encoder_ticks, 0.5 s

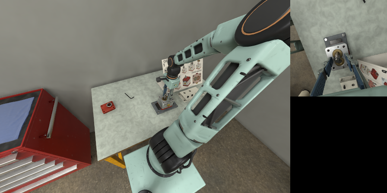R joints 84 29 58 121 -33 48 -95, 356 -224 117, 0 1 -100, 100 1 0, 48. Torso joints 380. Base. Camera -9 104 662, 59 -25 -76, -39 -92 0
3000,2376,2712,3429,1671,2592,963,48,380,0,0,2048

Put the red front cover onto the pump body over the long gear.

3048,2336,2775,3413,1722,2642,932,48,380,0,0,2048
